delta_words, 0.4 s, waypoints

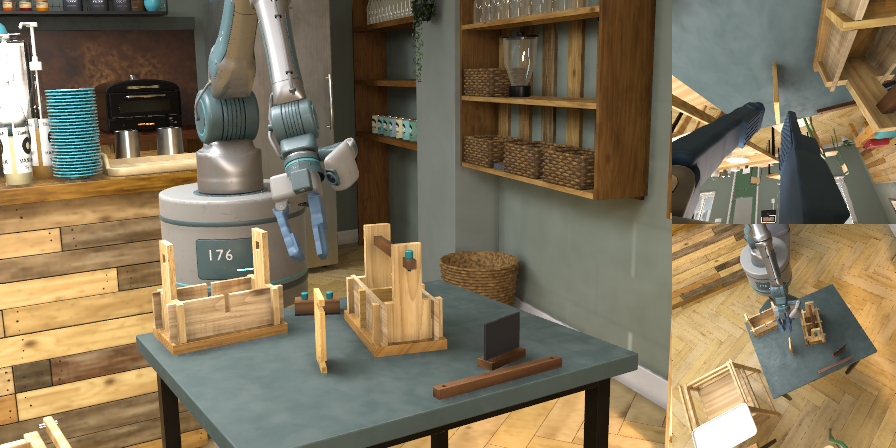R -40 300 1292, 15 84 -52, 97 -23 -10, 26. Base. Camera 481, -1 19 98, 100 3 0

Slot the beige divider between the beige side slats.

R left 5 down 25 away 7 tipnear 12 ccw 8 tipleft 11
